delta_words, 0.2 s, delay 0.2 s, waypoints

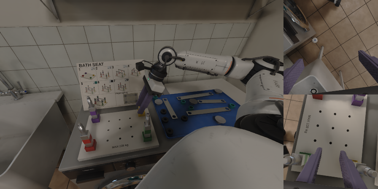R -10 365 380, -39 92 -7, -19 0 98, 42. L -404 235 -28, 0 100 0, -27 0 -96, 128. Base. Head -46 37. Camera 521, 0 60 80, 100 0 0

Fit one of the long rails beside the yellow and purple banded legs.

R right 90 down 10 away 60 tipaway 2 tipright 11 L right 0 B500500500 E501500
